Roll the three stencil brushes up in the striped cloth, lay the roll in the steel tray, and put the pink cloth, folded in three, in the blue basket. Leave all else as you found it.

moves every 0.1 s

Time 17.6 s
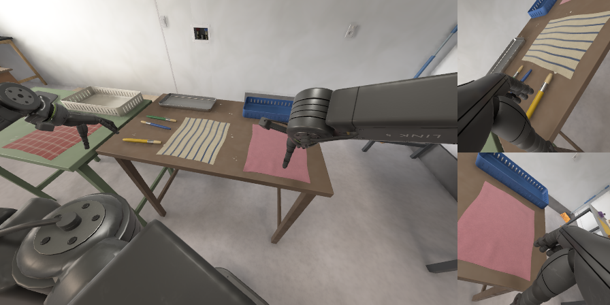C545 R544577326500600500555500583081t513490603i518589604m503590605r489590602l476588586e582506256 L389586353500600500445500417080t513510603i518411604m503411605r489410602l476412586e383545262 E534545

R500499499 L500499499
R500498499 L500498499
R500494498e499495501 L501494499e500495501
R501489498e499489501 L501488498e500489500
R501482498e500482501 L501482498e500483500
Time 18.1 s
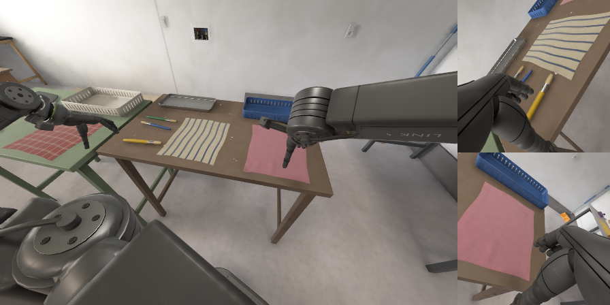C545 R544577326500600500555500583081t513490603i518589604m503590605r489590602l476588586e582506256 L389586353500600500445500417080t513510603i518411604m503411605r489410602l476412586e383545262 E534545

R501477499e499477501 L500477498e500477501
R500472499e499474500 L500471499e500474501
R500467499e499472499 L500466499e500472501
R500468498e500473499 L500468499e500473501
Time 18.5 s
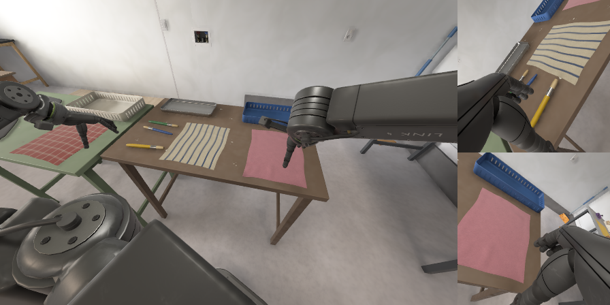C545 R544576326500600500555500583081t513490603i518589604m503590605r489590602l476588586e582506255 L389585353500600500445500417080t513510603i518411604m503411605r489410602l476412586e383545262 E534545

R501471498e500474500 L500471498e500474501
R500474498e499475501 L501474498e500475501
R500474499e499475501 L501473499e500475501
R500474499e499475501 L500474499e500475501
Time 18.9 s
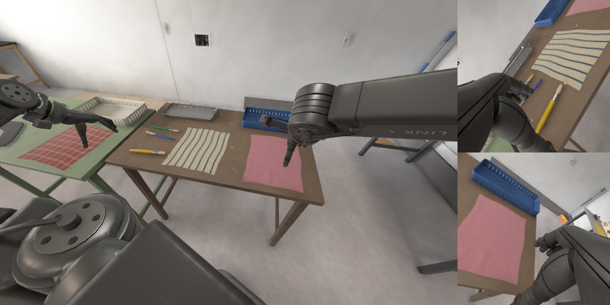C545 R544576326500600500555500583081t513490603i518589604m503590605r489590602l476588586e582506255 L389585353500600500445500417080t513510603i518411604m503411605r489410602l476412586e383545262 E534545

R500474499e499474501 L500473499e500475501
R501473498e499474501 L500473498e500474501
R501474498e499474501 L501474498e500474501
R501474498e499474501 L501473498e500474501
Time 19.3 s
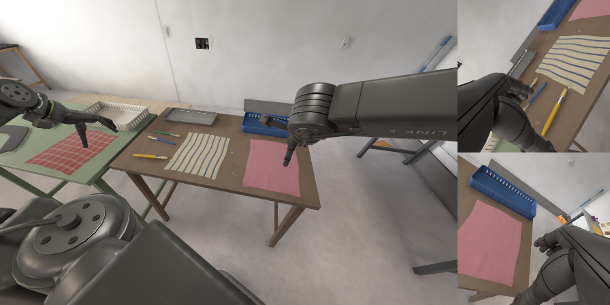C545 R544576326500600500555500583081t513490603i518589604m503590605r489590602l476588586e582506255 L389585353500600500445500417080t513510603i518411604m503411605r489410602l476412586e383545262 E534545

R500473499e499474501 L501473499e500474501
R500473499e499474501 L500472499e500474501
R500473499e499474501 L500473499e500474501
R500473498e499474501 L500473498e500474501
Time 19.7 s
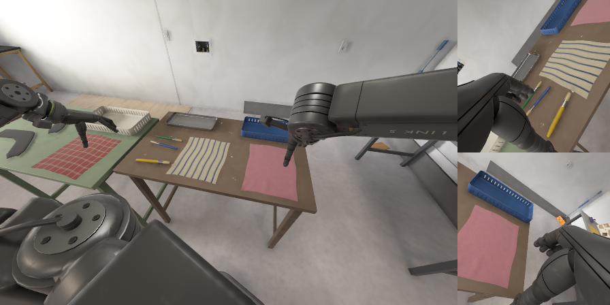C545 R544576326500600500555500583081t513490603i518589604m503590605r489590602l476588586e582506255 L389585353500600500445500417080t513510603i518411604m503411605r489410602l476412586e383545262 E534545

R500474498e499474501 L500474498e500474501
R500473498e499474501 L500473498e500474501
R501474498e499474501 L501473498e500474501
R501473499e499474501 L501473499e500474501
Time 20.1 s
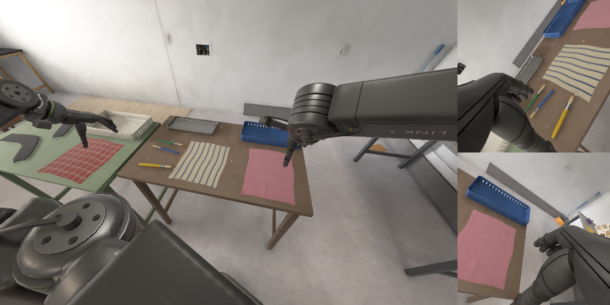C545 R544576326500600500555500583081t513490603i518589604m503590605r489590602l476588586e582506255 L389585353500600500445500417080t513510603i518411604m503411605r489410602l476412586e383545262 E534545

R501475499e499475501 L501475499e500475501
R500479498e499477502 L500478499e500477501
R500485498e499481503 L500484498e500481500
R500491498 L500490498
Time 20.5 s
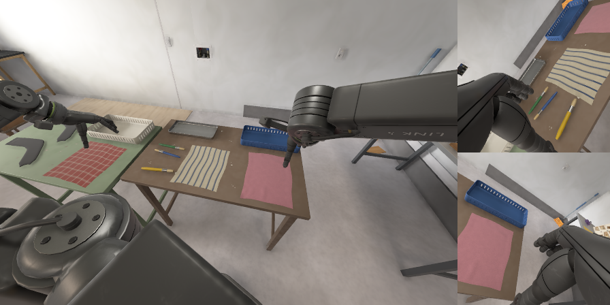C545 R544577326500600500555500583081t513490603i518589604m503590605r489590602l476588586e582506256 L389586353500600500445500417080t513510603i518411604m503411605r489410602l476412586e383545262 E534545

hold
hold
hold
B502502502
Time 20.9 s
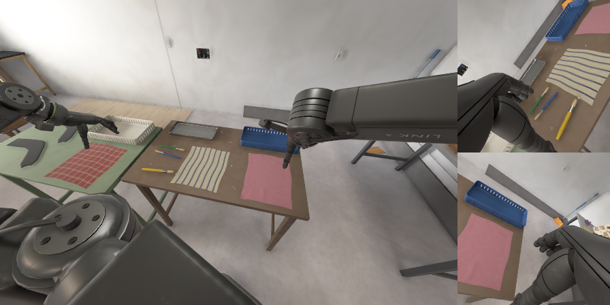C545 R544577326500600500555500583081t513490603i518589604m503590605r489590602l476588586e582506256 L389586353500600500445500417080t513510603i518411604m503411605r489410602l476412586e383545262 E534545

B506508507
B512515513
B519523519
B524529524
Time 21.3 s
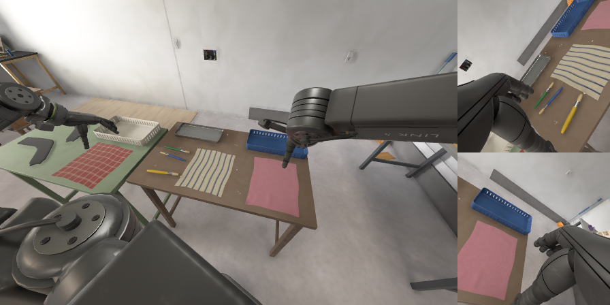C545 R544577327500600500555500583081t513490603i518589604m503590605r489590602l476588586e582507255 L388586354500600500445500417080t513510603i518411604m503411605r489410602l476412586e383546263 E534545

B529536530
B533541535
B537546538
B539550541
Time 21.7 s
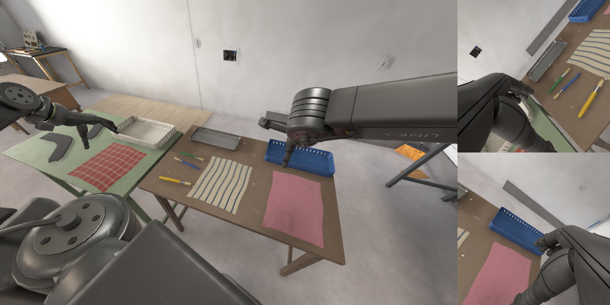C545 R544577327500600500555500583081t513490603i518589604m503590605r489590602l476588586e583506252 L388586354500600500445500417080t513510603i518411604m503411605r489410602l476412586e384546261 E534545

B541553544
B542555546
B543556547
L500499498 B543556546
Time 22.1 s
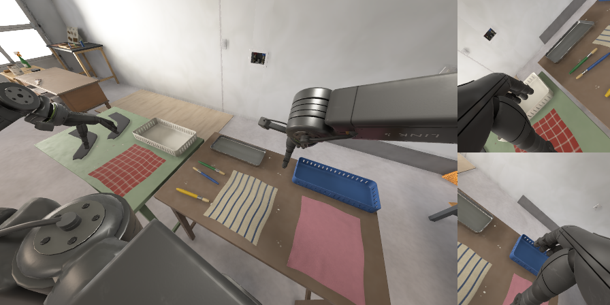C545 R544577326500600500555500583081t513490603i518589604m503590605r489590602l476588586e583506250 L388586353500600500445500417080t513510603i518411604m503411605r489410602l476412586e384545260 E534545

B543554545
B541552543
B538549541
B535545538
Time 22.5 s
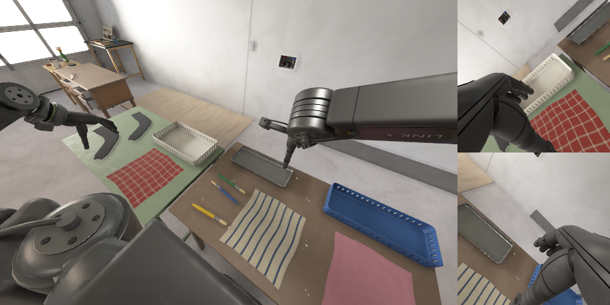C545 R544577326500600500555500583081t513490603i518589604m503590605r489590602l476588586e583506250 L389586353500600500445500417080t513510603i518411604m503411605r489410602l476412586e384545259 E534545

B532540534
B527534529
B522527523
B517520517
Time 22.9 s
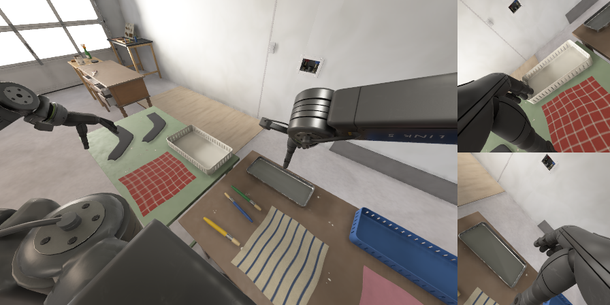C545 R545577326500600500555500583081t513490603i518589604m503590605r489590602l476588586e584506252 L389587353500600500445500417080t513510603i518411604m503411605r489410602l476412586e384545259 E534545

B511514511
B505507506
hold
hold
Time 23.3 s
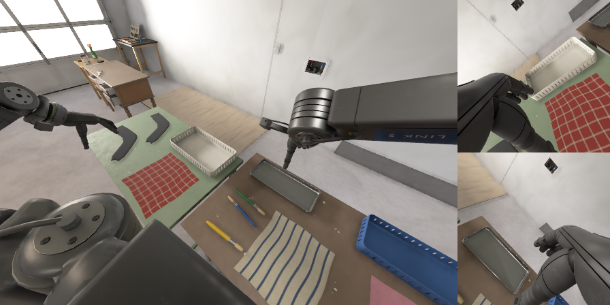C545 R545577326500600500555500583081t513490603i518589604m503590605r489590602l476588586e583506255 L389586353500600500445500417080t513510603i518411604m503411605r489410602l476412586e383545261 E534545

hold
hold
hold
hold
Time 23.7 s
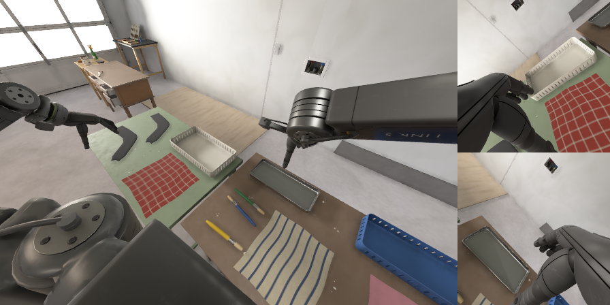C545 R544577326500600500555500583081t513490603i518589604m503590605r489590602l476588586e582506256 L389586353500600500445500417080t513510603i518411604m503411605r489410602l476412586e383545262 E534545

hold
hold
E499500
E486505
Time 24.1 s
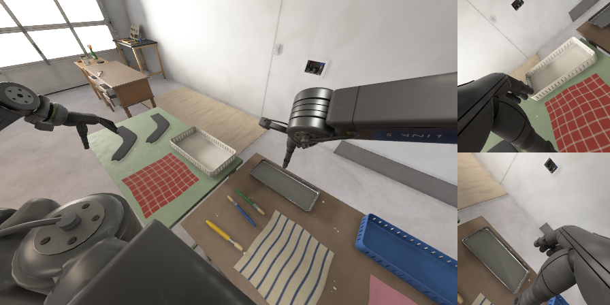C545 R544577327500600500555500584081t513490603i518589604m503590605r489590602l476588586e582506256 L388586353500600500445500416080t513510603i518411604m503411605r489410602l476412586e382545262 E533545

E459516
E425529
E397540
E385544
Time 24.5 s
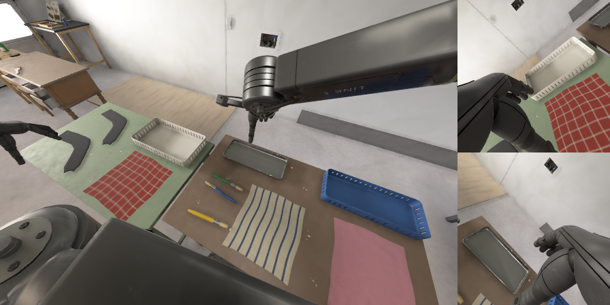C552 R513575337500600500527500596081t513490603i518589604m503590605r489590602l476588586e571504281 L356584315500600500473500404080t513510603i518411604m503411605r489410602l476412586e379543226 E516552

E392542
E417532
hold
hold
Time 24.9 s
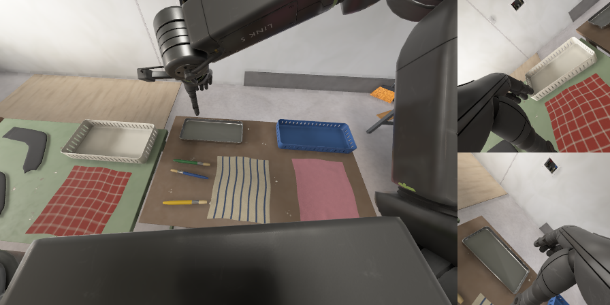C560 R477573337500600500493500600081t513490603i518589604m503590605r489590602l476588586e550502304 L337582264500600500507500400080t513510603i518411604m503411605r489410602l476412586e388541188 E496560

hold
hold
hold
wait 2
R501505498495504507500t500504501i500496501m500496500r500496500l500497502 L502501507498501502500t500496501i500504501m500504500r500505500l500503502
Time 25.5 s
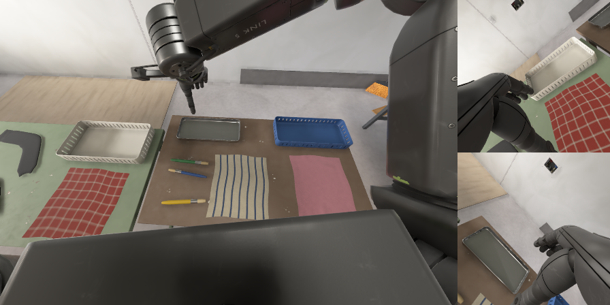C560 R476573337500600500492500600081t513490603i518589604m503589605r489590602l476588586e549502305 L337582262500600500508500400080t513510603i518411604m503411605r489410602l476412586e388541186 E495560

R501510498489508515500t500510501i500490501m500490500r500490500l500493504 L502502515495503504500t500490501i500510501m500510500r500510500l500507504
R502516498482513524500t500510501i500487501m500488500r500488500l500491504 L504505527492505505500t500489501i500513501m500512500r500512500l500509504
R503519498477516530500t500512500i500488500m500488500r500488500l501490504 L505507535489506507500t500488500i500512500m500512500r500512500l501510504
R504520497472521534500t500511500i500489500m500488500r500488500l501491502 L508510543488508508500t500489500i500511500m500512500r500512500l501509502
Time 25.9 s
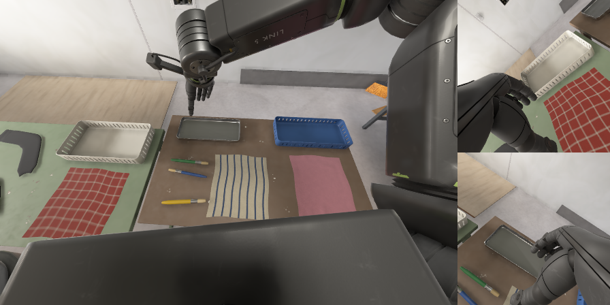C560 R475578336470593481504522598058t513503605i518573606m503575605r490575602l477577591e558509310 L337584271493599489503490401058t513496605i518427606m503425605r490425602l477423591e384538192 E495560

R504518496468524536500t500504500i500499500m500499500r500494500l500495501 L511514548487509509500t500489500i500510500m500512500r500512500l500509501
R505516496466526536500t501517499i500492500m500495500r500495500l500495500e545544510 L514518550488509509500t500494500i500502500m500502500r500506500
R506514496465527536500t500504500i500498500r500498500e544544505 L517520550490509510500t501482498i500508499m500504499r500504500l500505500
R509512497464528534500t500512498i500493499m500494499 L520522548492509509500t500498500i500503500m500503500
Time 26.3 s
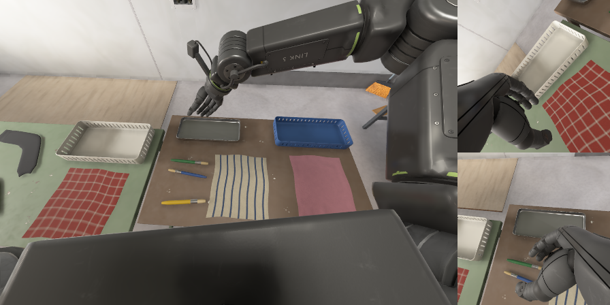C560 R474583334427559465514563576041t513514604i518567606m503569605r490569602l477570591e573524313 L341590288481595477494475403035t513482604i518436605m503433605r490434602l477432591e377537207 E495560

R511511498463528533500t499496500i500501500m500498500 L523524546493509508500t500493499i500506499m500505500
R514511499462529531500 L526526544494509507500t499505500i500499500m500502500
R515512501462529530500 L528527542495508507500
R517513500461529529500t500497500 L530528540497508506500
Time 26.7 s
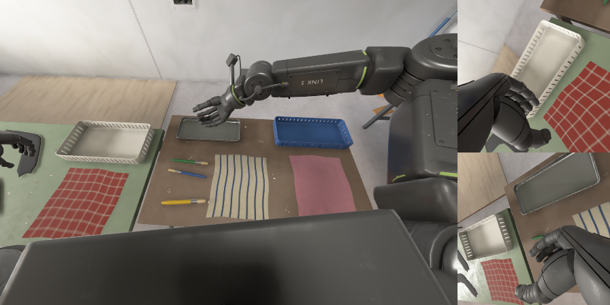C560 R478585335403512480504593536044t512511604i518568606m503568605r490569602l477570591e587540311 L349600304470591472486467407036t512485604i518436605m503436605r490435602l477433591e372542221 E495560

R517515499460528528500 L532529538498508505500
R517519496458526526500 L533530535499507504500
R516522493456525525500 L535530533500507504500
R514525488455524524500 L537531530501506503500
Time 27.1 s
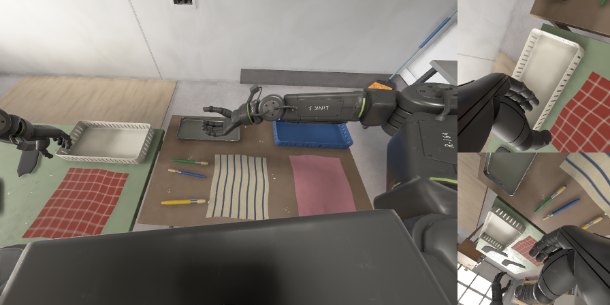C560 R483591335403479515477597488045t512510604i518568606m503568605r490569602l477570591e597556305 L360610317463589473480464409037t512486604i518436605m503436605r490435602l477433591e371548233 E495560

R512527485454523523500 L539531528501506502500
R512528483453522522500 L540530526502506501500
R514530483452521521500 L541530524502505500500
R517531484452521520500 L543530521503504499500
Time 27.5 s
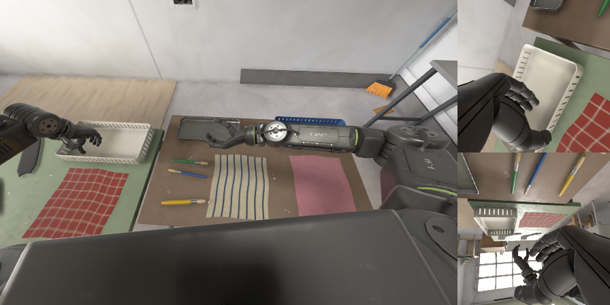C560 R488601331420476554446567450045t512510604i518568606m503568605r490569602l477570591e602574295 L374621326461589477475466410037t512486604i518436605m503436605r490435602l477433591e371555243 E495560

R521533484452522519500 L545530519504504498500
R524535484452523518500 L546529517504504498500e507517524
R528537483452523518500 L547528516504503497500e508517524
R531539481452524517500 L547527514505502496500e509517523
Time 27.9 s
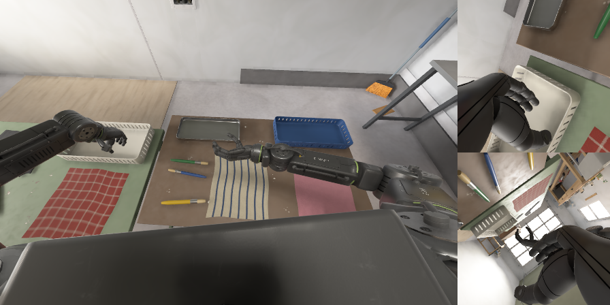C560 R496614327442501581420519443045t512510604i518568606m503568605r490569602l477570591e606590278 L389632333463591482470470409037t512486604i518436605m503436605r490435602l477433591e374561252 E495560

R535541480452525516500 L548527512505501495500
R539542478453527515500 L549526509505500495500
R544542476453528513500 L550526507505500494500
R549542473454531512500 L550524506506499494500
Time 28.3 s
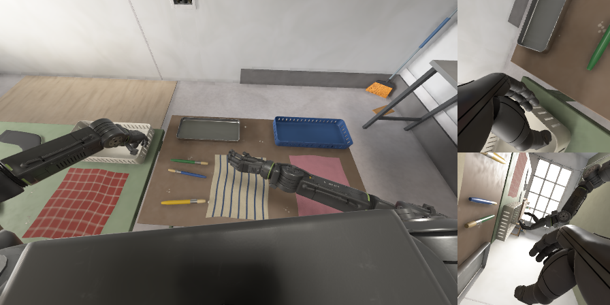C560 R511630320466542584406477473045t512510604i518568606m503568605r490569602l477570591e610597257 L406642337468594488468478408037t512486604i518436605m503436605r490435602l477433591e377568259 E495560

R553540471455533511500 L551523504506498493500
R555536471458536511500 L551522502506497492500
R555529473461538511500 L552521500506496491500
R552522476464541513500 L551521499506494490500
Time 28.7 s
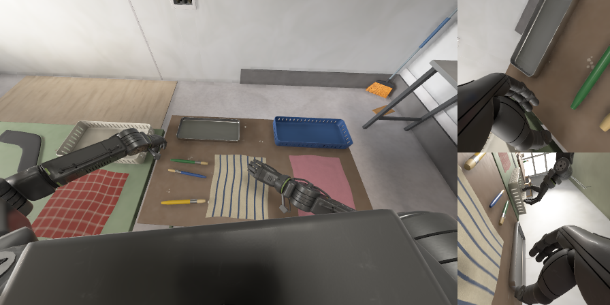C560 R531643310489578562411464530045t512510604i518568606m503568605r490569602l477570591e612595236 L425650338478597494470487405037t512486604i518436605m503436605r490435602l477433591e382577264 E495560

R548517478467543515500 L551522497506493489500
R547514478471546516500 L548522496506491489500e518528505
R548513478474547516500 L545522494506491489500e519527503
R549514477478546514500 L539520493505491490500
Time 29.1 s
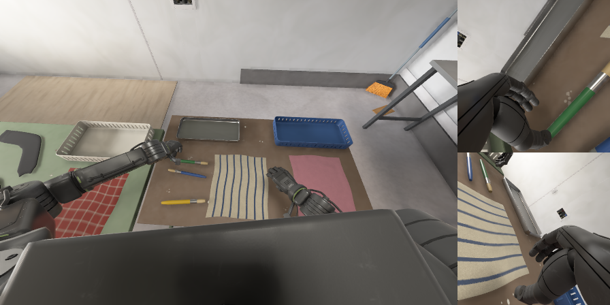C560 R548649302498594533449470581045t512510604i518568606m503568605r490569602l477570591e607594215 L442658337491600499479497402037t512486604i518436605m503436605r490435602l477433591e388587266 E495560

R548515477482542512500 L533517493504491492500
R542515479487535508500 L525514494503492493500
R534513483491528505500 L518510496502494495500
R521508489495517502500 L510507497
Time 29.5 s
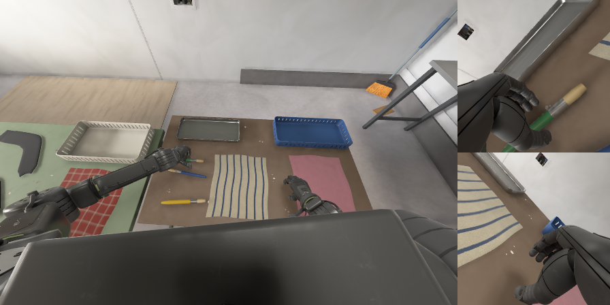C560 R562654295498598519489481598045t512510604i518568606m503568605r490569602l477570591e596593200 L450663336499600501488501401037t512486604i518436605m503436605r490435602l477433591e393594265 E495560

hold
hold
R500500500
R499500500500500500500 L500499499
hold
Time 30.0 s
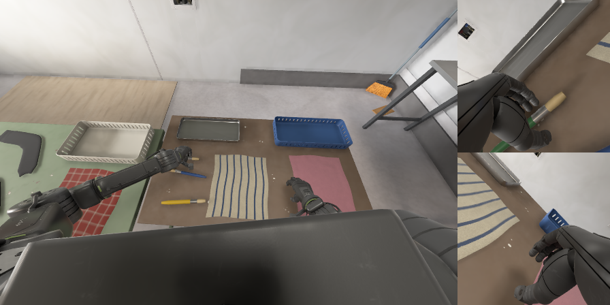C560 R563655294499598517493482598045t512510604i518568606m503568605r490569602l477570591e594593197 L451663336500600502489501401037t512486604i518436605m503436605r490435602l477433591e394595265 E495560

L498499500
L487499506
L475499513500499500500
L468500516
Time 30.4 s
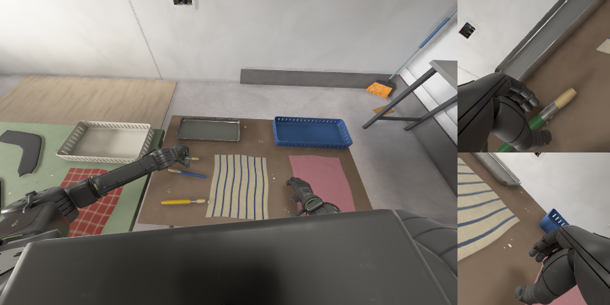C560 R563655294498598517493482598045t512510604i518568606m503568605r490569602l477570591e594594198 L446663338500600501489501401037t512486604i518436605m503436605r490435602l477433591e393594265 E495560

L469500515
L478499510
L489499505501500500500
hold
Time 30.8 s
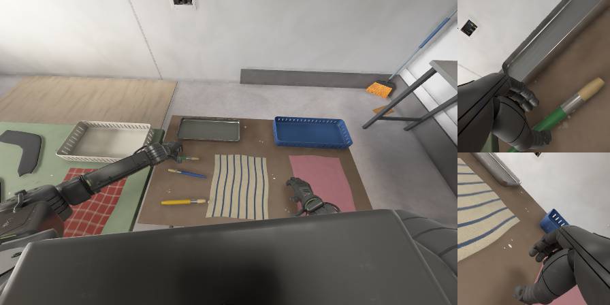C560 R563655294499598517493482598045t512510604i518568606m503568605r490569602l477570591e594594197 L439663342500600502489502401037t512486604i518436605m503436605r490435602l477433591e391591265 E495560

hold
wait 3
L501499498
hold
hold
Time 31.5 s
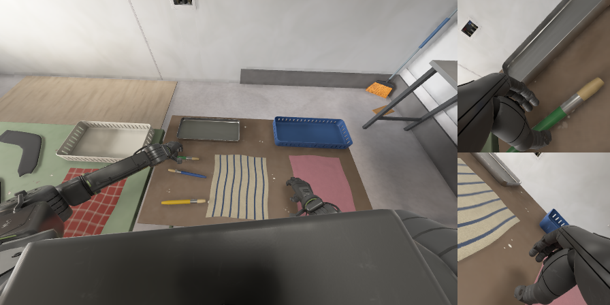C560 R563655294499598517493482598045t512510604i518568606m503568605r490569602l477570591e594594198 L439663342500600502489502401037t512486604i518436605m503436605r490435602l477433591e391591265 E495560

hold
L500506499t500498500i500502500m500502500r500503500l500503500
L500513499t500496500i500505500m500504500r500505500l500506500
L500516499t500496500m500504500r500505500
L501515500t500496500i500505500m500504500r500505500l500505500
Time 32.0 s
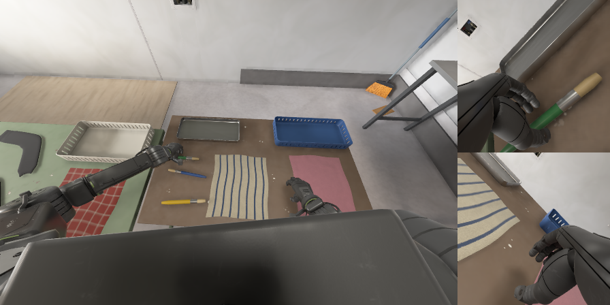C560 R563655294499598517493482598045t512510604i518568606m503568605r490569602l477570591e594594198 L439667342500600502489502401030t512483604i518440605m503439605r490439602l477438591e392593265 E495560

Lt500497500i500505500m500504500r500505500l500505500
L500504499t500497500i500505500m500504500r500505500l500505500
Lt500497500i500505500m500504500r500505500l500505500
Lt500497500i500505500m500504500r500505500l500505500
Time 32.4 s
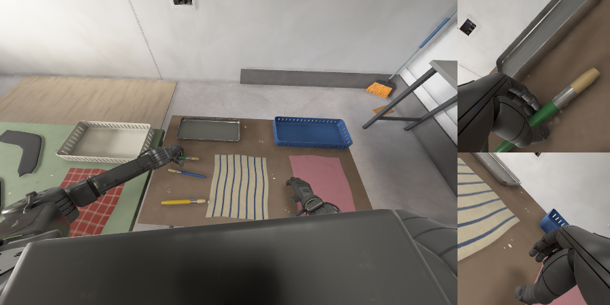C560 R563655294499598517493482598045t512510604i518568606m503568605r490569602l477570591e594594197 L439669342500600502489502401022t512479604i518446605m503444605r490445602l477444592e393594265 E495560

Lt500497500i500505500m500504500r500505500l500505500
Lt500496500i500505500m500504500r500505500l500504500
Lt500496500i500505500m500504500r500505500l500504500
Lt500501500i500501500m500504500r500506500l500505500
